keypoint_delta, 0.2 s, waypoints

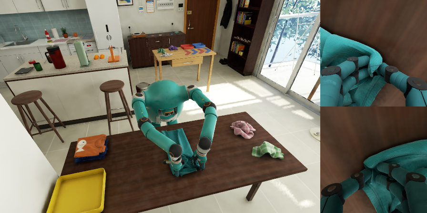R 65 941 606, 6 99 10, 3 -10 99, 7, tips 0 -12 145, 12 13 146, -12 11 147. L 194 940 644, -10 99 7, 55 11 -83, 12, tips 0 15 145, 12 -14 147, -12 -14 146. Base. Camera 959, -3 58 82, 100 5 0

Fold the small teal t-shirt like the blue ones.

R500503501499499507499501492t500505500i500495500m500494500 L500500501495500506503502493t500496500i500505500m500504500 B500500500
